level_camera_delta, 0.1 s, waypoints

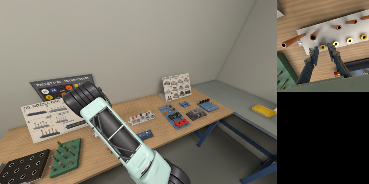R -294 685 465, 1 100 -1, 93 -1 38, 33. Base. Camera 740, 0 55 83, 100 0 0

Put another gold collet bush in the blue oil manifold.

R501508500501500501500 B500500500
